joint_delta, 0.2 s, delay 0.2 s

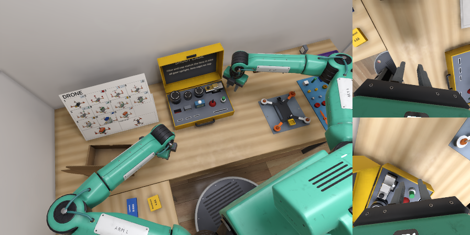R joints 79 47 -88 98 -98 85 -64, 603 -259 119, 0 0 -100, -91 -41 0, 34. L joints 101 48 -112 125 -92 75 -60, 462 197 152, 0 0 -100, 70 -71 0, 32. Torso joints 654. Base. Camera 189 226 1097, 39 -14 -91, -49 -87 -8

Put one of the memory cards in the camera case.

R494565504405513476558488 L506496491498503495500500 T501 B500500500
